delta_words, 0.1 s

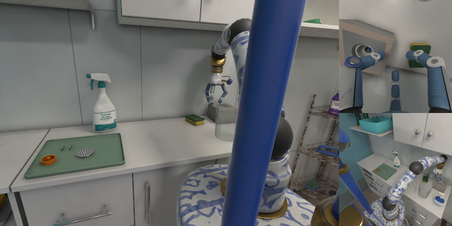R 243 245 963, 0 100 0, -100 0 -5, 50, tips 0 -33 147, 28 16 146, -28 16 146. Base. Camera 368, 1 32 95, 100 -3 0

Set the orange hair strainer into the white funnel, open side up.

R left 48 up 2 near 33 tipaway 0 open 1t500500500i500500500m500500500 B500500500
